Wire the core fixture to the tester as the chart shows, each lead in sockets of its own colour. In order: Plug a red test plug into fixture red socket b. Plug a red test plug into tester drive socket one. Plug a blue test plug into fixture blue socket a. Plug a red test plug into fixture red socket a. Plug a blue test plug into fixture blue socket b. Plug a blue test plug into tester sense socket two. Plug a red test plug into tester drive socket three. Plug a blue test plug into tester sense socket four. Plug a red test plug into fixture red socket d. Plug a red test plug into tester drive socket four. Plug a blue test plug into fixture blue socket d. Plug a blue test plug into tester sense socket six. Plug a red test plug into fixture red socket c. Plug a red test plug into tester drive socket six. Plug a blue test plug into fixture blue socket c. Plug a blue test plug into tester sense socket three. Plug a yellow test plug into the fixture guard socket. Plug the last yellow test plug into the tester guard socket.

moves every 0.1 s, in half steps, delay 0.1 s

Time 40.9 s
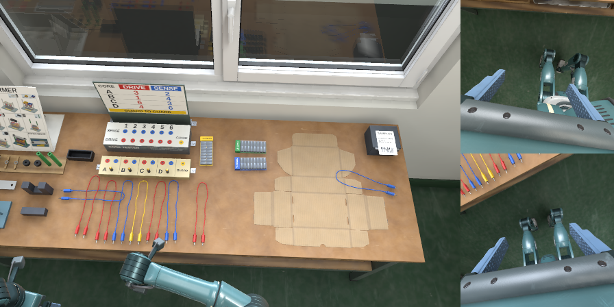C564 R445780286500600500597500476110e514736259 L369771270500600500597500477110e307727229

hold
B502501504
B508503514
B517506528
B526510543
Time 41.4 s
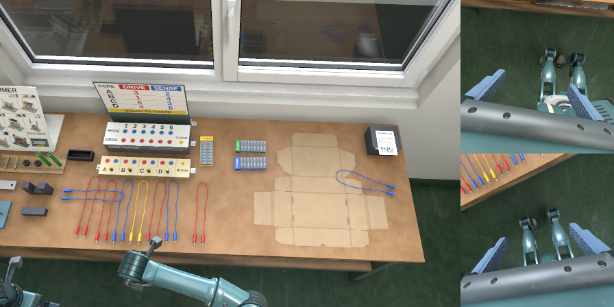C564 R441780290500600500598501480110e511736266 L366771271500600500598500481110e306727228

B532513555
B538515564
B541517571
B543518575
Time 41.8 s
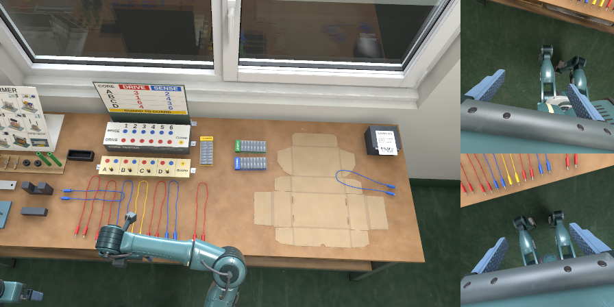C564 R425780306500600500600500496110e500736288 L354771276500600500600500497110e302727224

B543518575
B543518574
B540517569
B535514561
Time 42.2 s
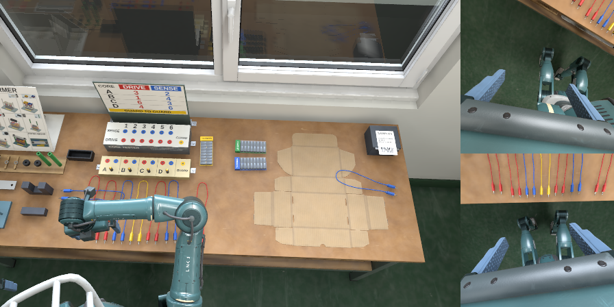C564 R394780325500600500598500520110e469736329 L332771279500600500598500521110e294727215

B529511551
B522508538
B514506524
B506503510
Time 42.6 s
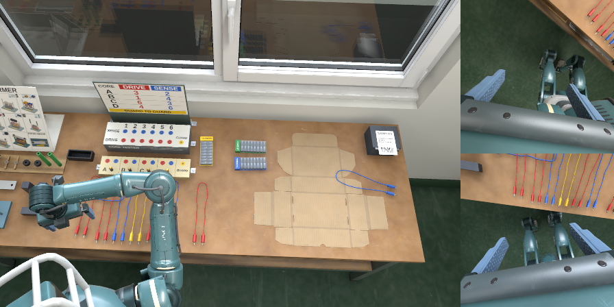C564 R378780331500600500595500531110e451736344 L322771278500600500595500532110e291727210

hold
hold
hold
hold
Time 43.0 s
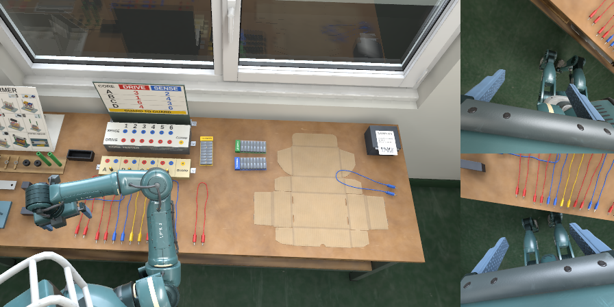C564 R378780331500600500595500532110e451736344 L322771277500600500595500533110e291727210

R495524514492506500487
R489552529482512499464
R483580544472518498500
R479594554465522497460
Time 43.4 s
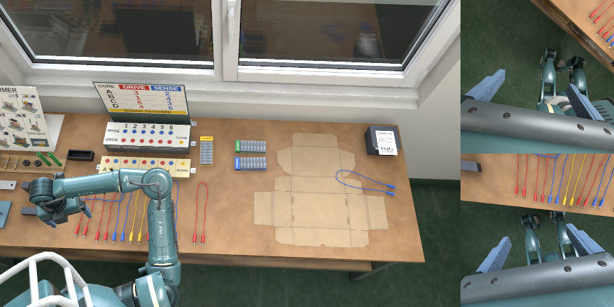C564 R376789336500599488597503524090e450744348 L322771278500600500595500533110e291727210

R475606562462524497460
R472612564459526497460e472584521
R472614564459526497460
R472616562459528497460
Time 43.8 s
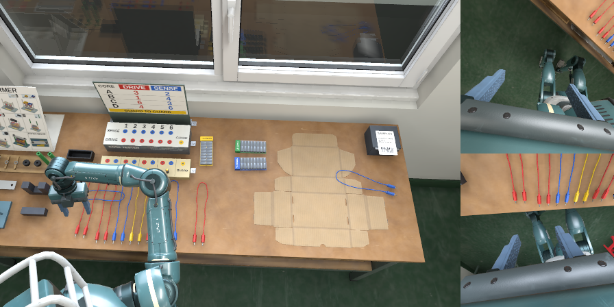C564 R371810348499593463600504507058e446757352 L322771278500600500595500533110e291727210

R473616546462526497500
R477612528463524498500
R482592505470520499500
R487570490479514499500
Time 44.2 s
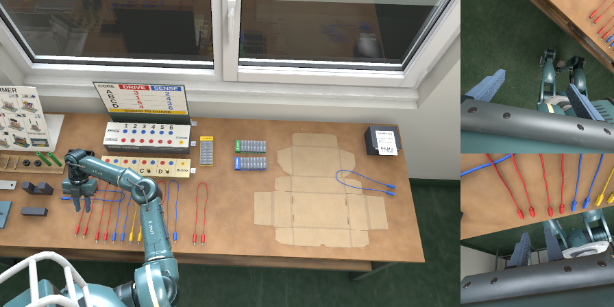C564 R366833356491579439599501488023e436778352 L322771278500600500595500533110e291727210

R494536489490508499500
R497512494
hold
hold
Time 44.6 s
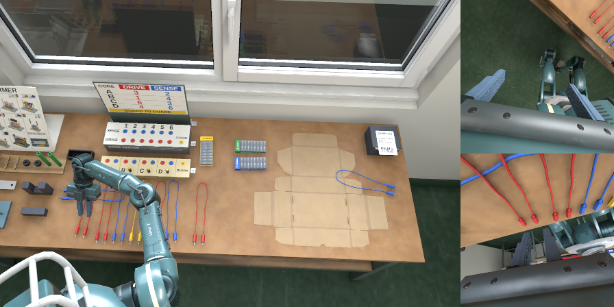C564 R365840354489574434598500483023e433785351 L322771277500600500595500533110e291727210

R494520478
R489542456
R489550448500498500500
R490546458
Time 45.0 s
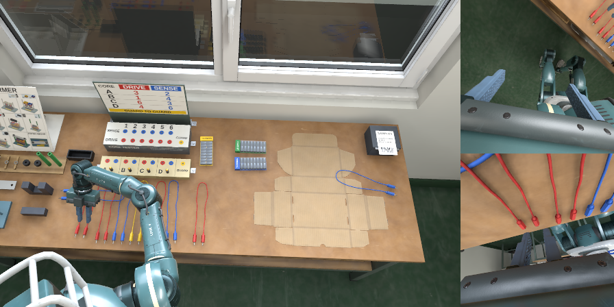C564 R363847347489575434599500483023e434789351 L322771278500600500595500533110e291727210

R493546469
R497542477
R497526489
R498510496
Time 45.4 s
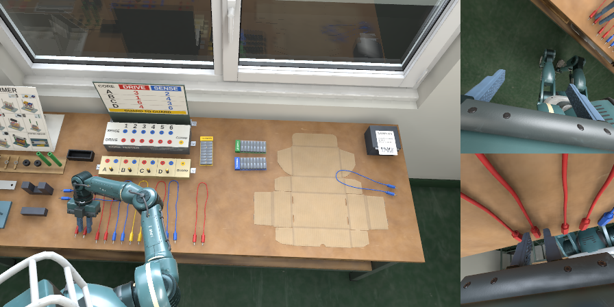C564 R362855342489574434599500484023e434793350 L322771278500600500595500533110e291727210

hold
hold
R500500500499500501477
hold
hold
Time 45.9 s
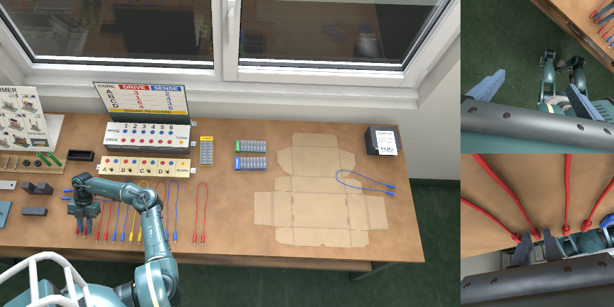C564 R362855342489574434599500484020e434793349 L322771277500600500595500533110e291727210

hold
hold
hold
R502492504508500500500
R500476511521500498500e513460512
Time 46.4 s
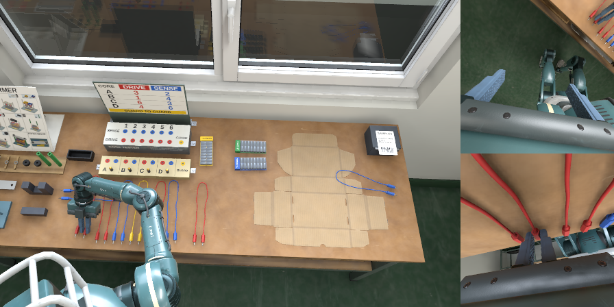C564 R362855342489574434599500484013e434793350 L322771278500600500595500533110e291727210

R503456523534498496500e517434516
R508442535544498495500
R517436549552496494500
R524438564556496493500
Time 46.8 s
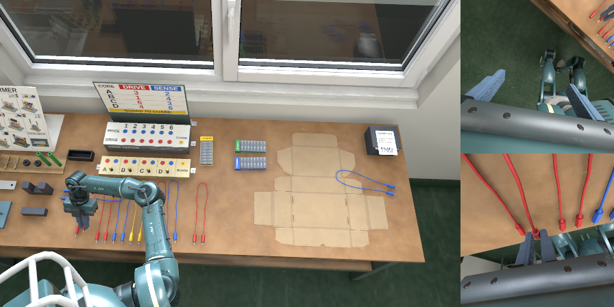C564 R363847347491587452599501485013e437782352 L322771278500600500595500533110e291727210

R533448575558496494500
R541462585559498493500
R546472591559498493500
R548478592559496493500
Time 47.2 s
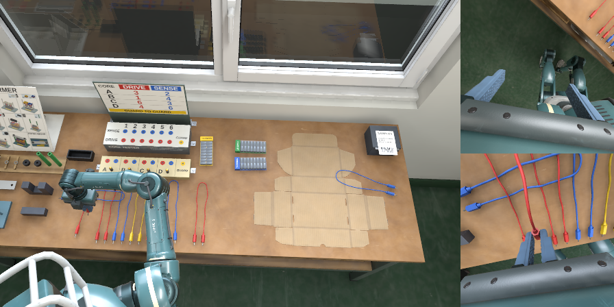C564 R369836362496600492599503488013e443765353 L322771277500600500595500533110e291727210

R548484592558496494500
R548484592558498494500e521460492
R548482592559498493500
R546478591561496494500
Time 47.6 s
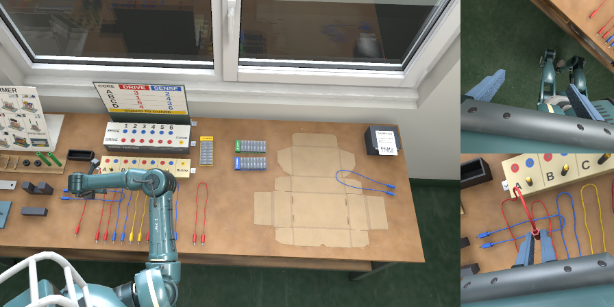C564 R379832381501594534600502491013e449756352 L322771278500600500595500533110e291727210

R545480586558496494500
R545482581552498494500
R539496578538498495500
R532520574518500498500e520540511
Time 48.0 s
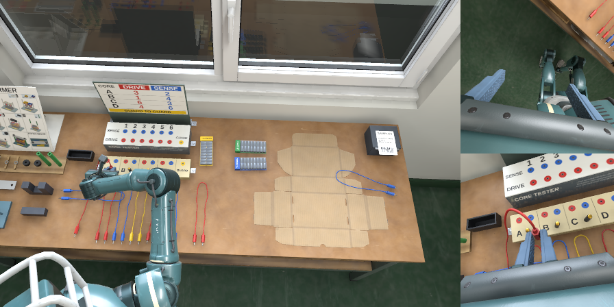C564 R390828402504570571600501495013e453753352 L322771278500600500595500533110e291727210

R523544563e517558514
R514556546e502550510
R504546528
R500522511
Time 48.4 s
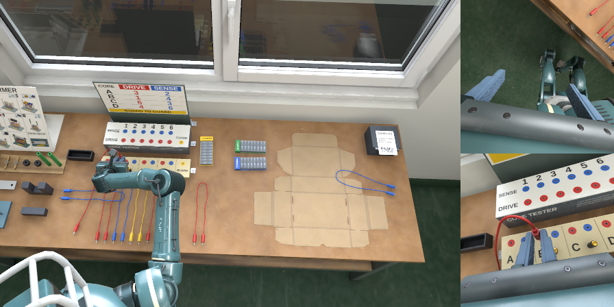C564 R394836413504567574600500494013e454762354 L322771278500600500595500533110e291727210

hold
hold
hold
hold
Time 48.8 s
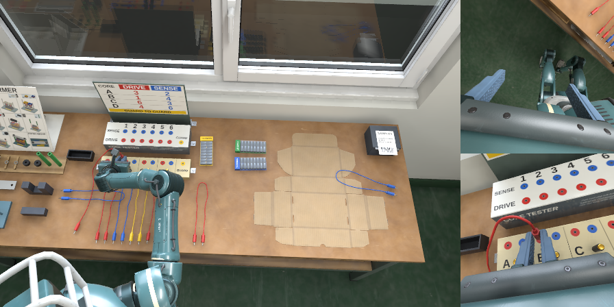C564 R395839415504567574600500494013e454763354 L322771278500600500595500533110e291727210

R500514506
R499526510
R499526507
R500516503
R500516500
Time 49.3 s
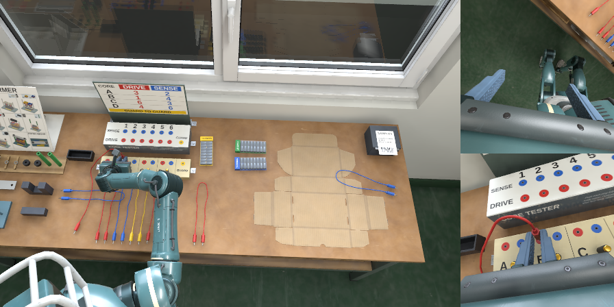C564 R394843416504567574600500494013e452767354 L322771278500600500595500533110e291727210

R500520500
R500516500
hold
hold
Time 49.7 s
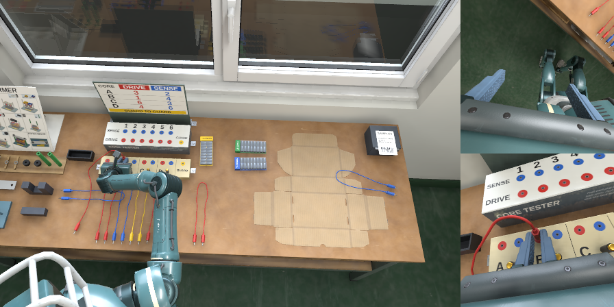C564 R395845416504566575600500494013e452768354 L322771277500600500595500533110e291727210

R500522497494498500500
R503536494492498500500
R503542491492500500500
R503548491490500499500
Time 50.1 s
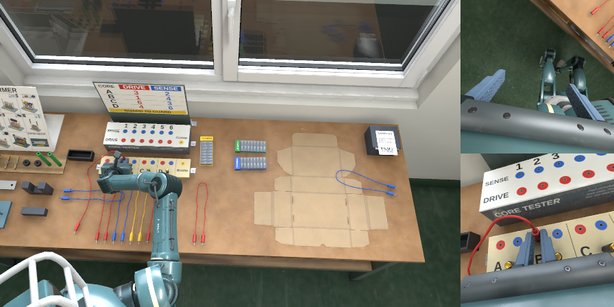C564 R395847416504567574600500495013e452769354 L322771277500600500595500533110e291727210

R504544490
R503542491
R501528493492498500500
R500514497494500500500
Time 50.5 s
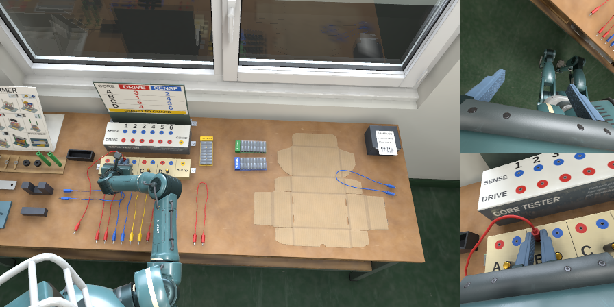C564 R395848416504566575600500494013e451770354 L322771277500600501595500533110e291727210

R499506499497500500500
R499502499
R499500499
R499500499500500500500
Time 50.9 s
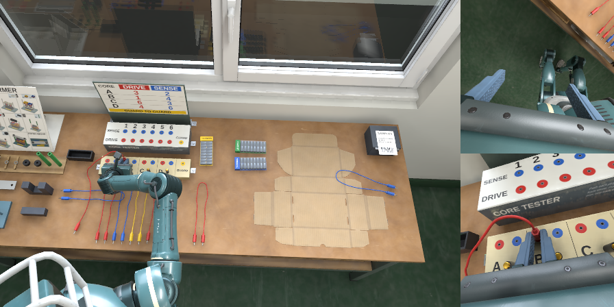C564 R395848416504567574600500494013e451770354 L322771277500600500595500533110e291727210

hold
hold
R499500499499500501510
hold
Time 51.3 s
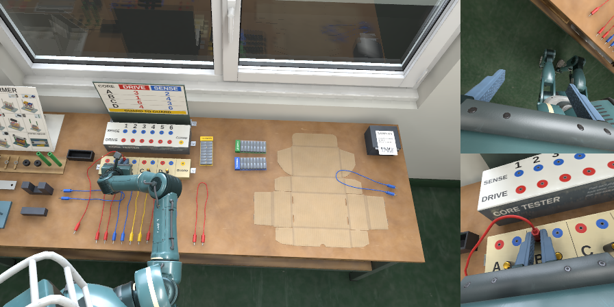C564 R394848416504567574600500494015e451770354 L322771278500600500595500533110e291727210

R500500500
hold
R500496497
R499480477
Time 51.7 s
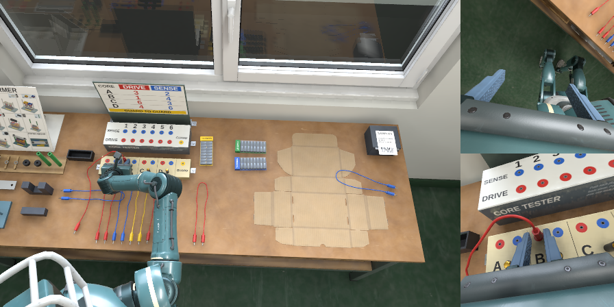C564 R394848416504567574600501494023e451770354 L322771278500600500595500533110e291727210

R499460455497500500500
R497450439482502502500
R492452429465504505500
R478466424452506507500
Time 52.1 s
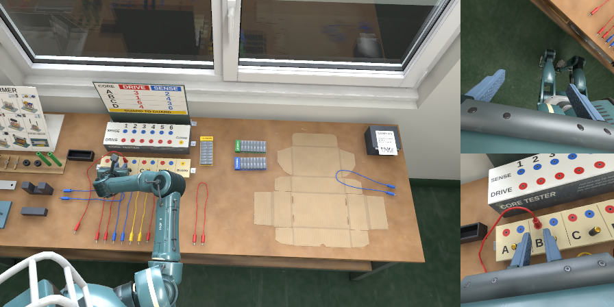C564 R394839406503573568600501493023e455764354 L322771277500600500595500533110e291727210

R460480420442506509500
R443494421438506510500
R436502425438506510500
R433506425439506509500
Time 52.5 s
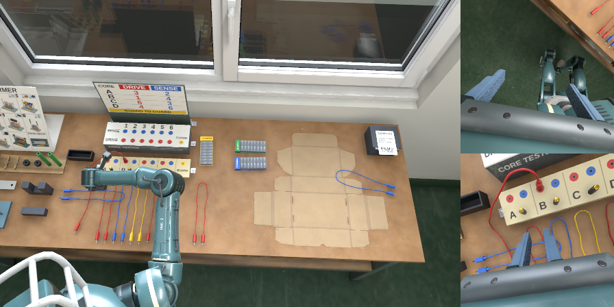C564 R385836389500594534599504488023e455760353 L322771277500600500595500533110e291727210

R431504427439506509500
R430504426438506510500
R433504425439506512500
R436510425441506510500
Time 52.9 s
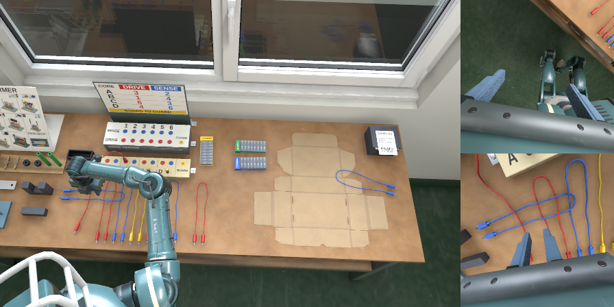C564 R370836374494599490598504481023e444767354 L322771277500600500595500533110e291727210

R439516428441506510500
R447526434444506510500
R459532442448506509500
R473536455458506507500
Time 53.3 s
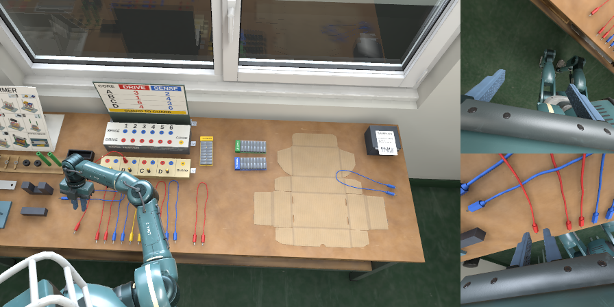C564 R357841358485583447597502475023e430783350 L322771278500600500595500533110e291727210

R485532469468504505500
R494520486483502503500
R498506496
R500500500500500500500
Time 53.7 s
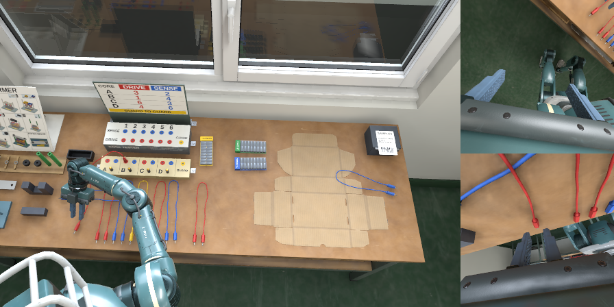C564 R355846354482574435596500473023e426790348 L322771278500600500595500533110e291727210

hold
hold
R495512485500504500500
R491524472500508500500
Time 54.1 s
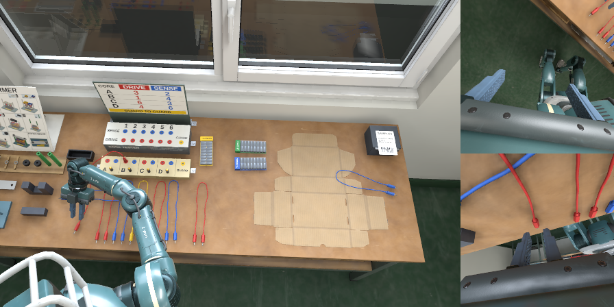C564 R355846354482574435596500473023e426790348 L322771278500600500595500533110e291727210

R491530469
R492530476501504499500
R494532483
R495530487
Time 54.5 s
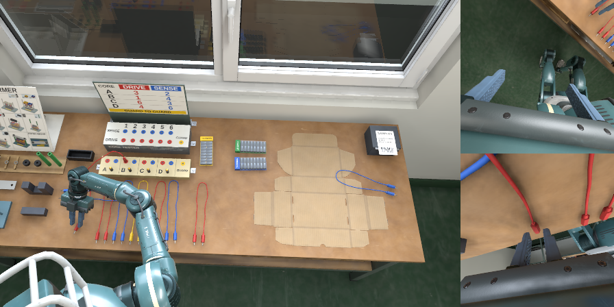C564 R353853348480575437595500469023e428794348 L322771277500600500595500533110e291727210

R498520493
hold
R500504500
hold
R500504500500500500477
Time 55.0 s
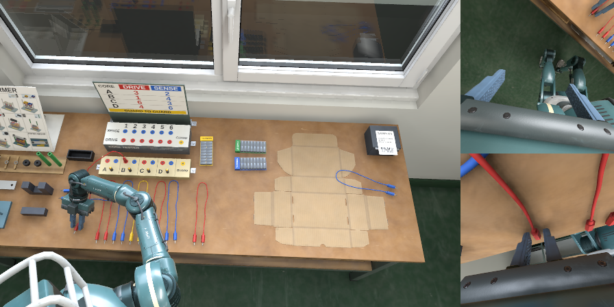C564 R353855347480574436595500469023e428795347 L322771277500600500595500533110e291727210

hold
hold
hold
R499500501503500500500
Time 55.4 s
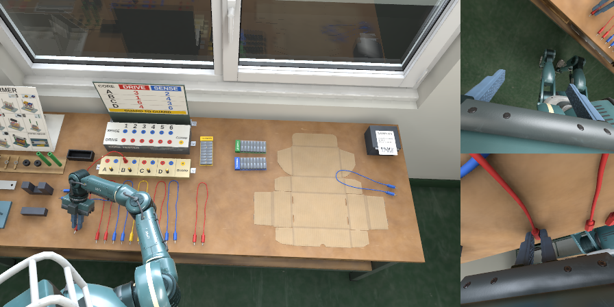C564 R353855347480574436595500469013e428795347 L322771277500600500595500533110e291727210

R502478510513498498500
R503450523527498495500e519438521
R512420542541496492500
R520408560551492490500
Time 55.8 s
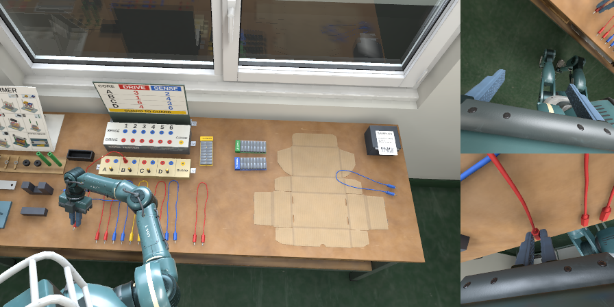C564 R354846351483585450596502471013e431784351 L322771277500600500595500533110e291727210

R532408583556492490500
R544416599558492488500
R553426610558492488500
R557434617559492487500
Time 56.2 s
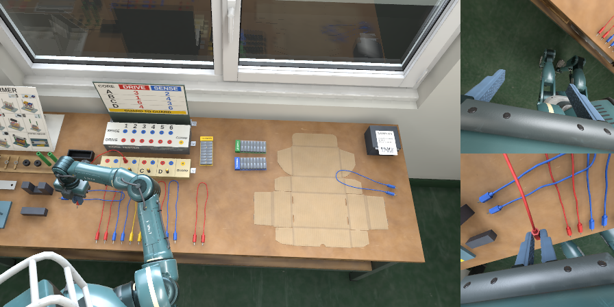C564 R361830368491598483597505477013e435769352 L322771277500600500595500533110e291727210

R559438621561492488500
R559442621559492490500
R561450624561492488500
R562460627561492488500
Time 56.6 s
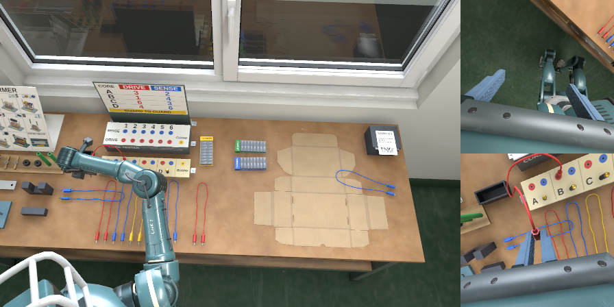C564 R374817394499597526599505485013e442756351 L322771277500600500595500533110e291727210

R562470630561492488500e528478496
R562482627558492488500
R556498616551494490500
R550516602541494495500
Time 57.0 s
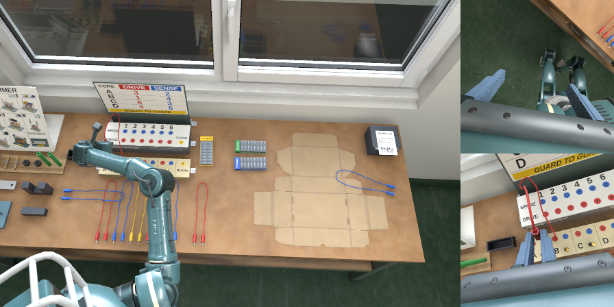C564 R387811420504577564600501493013e448751351 L322771277500600500595500533110e291727210

R533546573524496498500
R518572545
R506580525
R500570514
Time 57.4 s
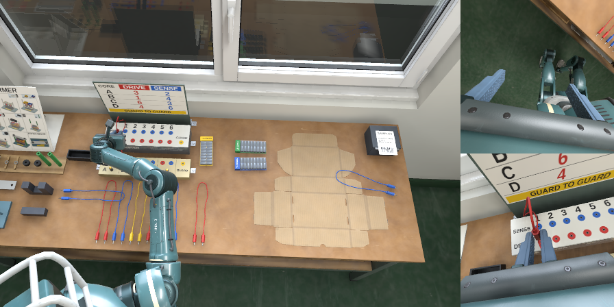C564 R393824435504567574600500495013e448761353 L322771278500600500595500533110e291727210

R500544506
hold
R500500500
hold
R500502500
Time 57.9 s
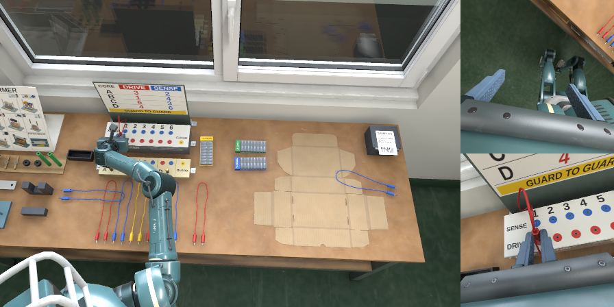C564 R393829436504567574600500495013e447764354 L322771277500600500595500533110e291727210

R497512500
R497522500
R497528500
R500526500
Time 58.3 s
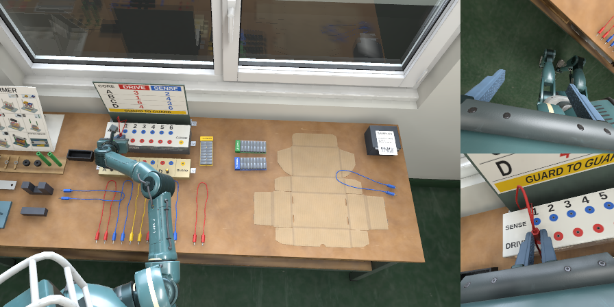C564 R393833436504567574600500495013e446767354 L322771278500600500595500533110e291727210

R500516500
hold
R499506499499500499500
hold
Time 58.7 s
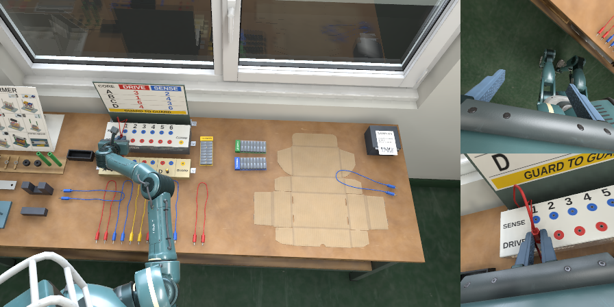C564 R393834436504566575600500495013e446768354 L322771277500600500595500533110e291727210

R500510497
R500522497494500500500
R500536494492500500500
R501542493492500500500
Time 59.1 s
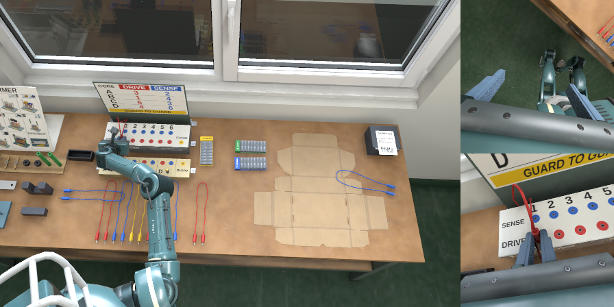C564 R393835436504567574600500494013e445768354 L322771277500600500595500533110e291727210

R501550490490498499500
R501544493
R501540493490500499500
R500528494493500499500
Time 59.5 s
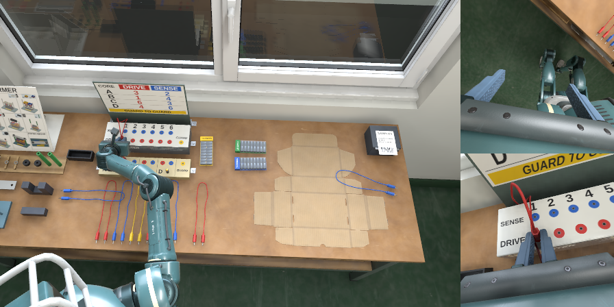C564 R393837436504566575600500495013e445770354 L322771277500600501595500533110e291727210

R500512497494500500500e509514503
R499506499497500500500
R499502499
R499500499
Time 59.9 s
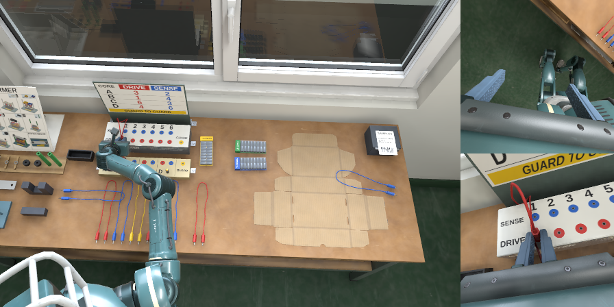C564 R393837436505566575600500494013e446771354 L322771277500600500595500533110e291727210

hold
hold
R499500499500500500510
hold
hold
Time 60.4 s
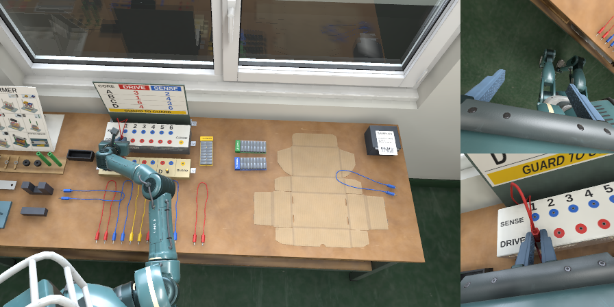C564 R393837436505566575600500494018e446771354 L322771277500600500595500533110e291727210

hold
R500490489
R499470466
R498450446497502503500
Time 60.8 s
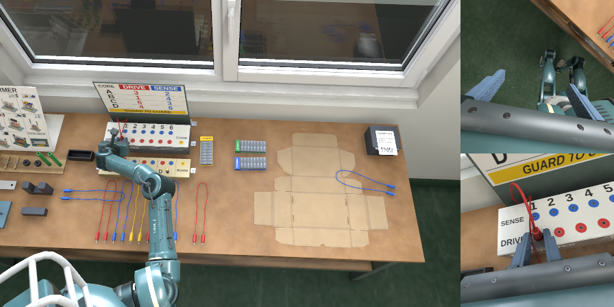C564 R392836435504567574600500494023e446770354 L322771278500600500595500533110e291727210

R497438431493506507500
R498438426486514515500
R497446431477524525500
R490456435468532533500
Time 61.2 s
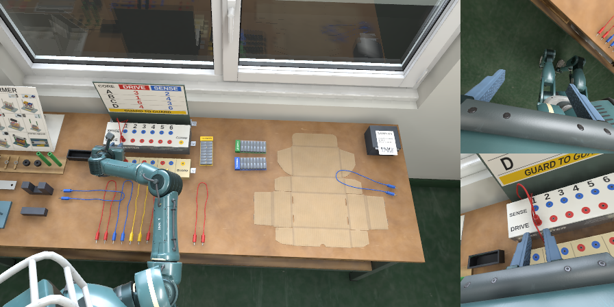C564 R392823419504572570599507488023e455758353 L322771277500600500595500533110e291727210

R476466438466536536500
R460478440466536536500
R445486445467536535500
R438496449467534535500
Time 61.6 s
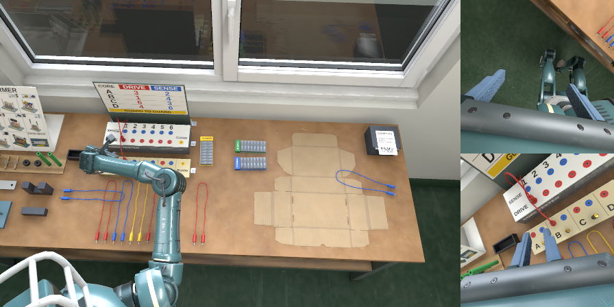C564 R385816407498587550588525459023e455757353 L322771277500600500595500533110e291727210

R432506452468534536500
R431516457467534538500
R431524459467534538500
R435532464468534536500
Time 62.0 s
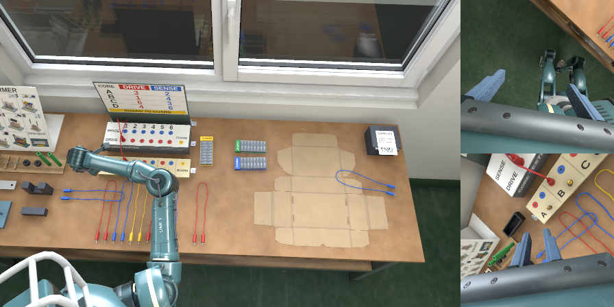C564 R373817398486593533569533436023e450760353 L322771277500600500595500533110e291727210

R440542465468534536500
R445550468468534536500e493546504
R450552472468534536500e500546503
R451554476468532536500
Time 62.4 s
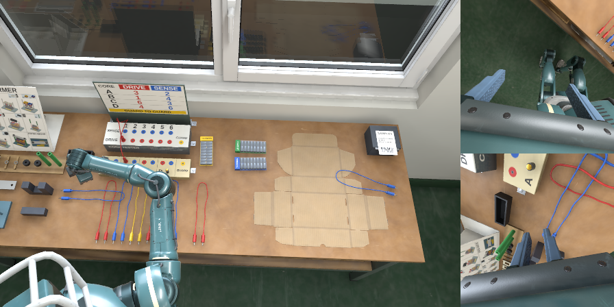C564 R359827390465593515538528412023e447772354 L322771278500600500595500533110e291727210

R453556480468532536500
R456556483468532536500
R460554490470532535500
R467548494475528529500
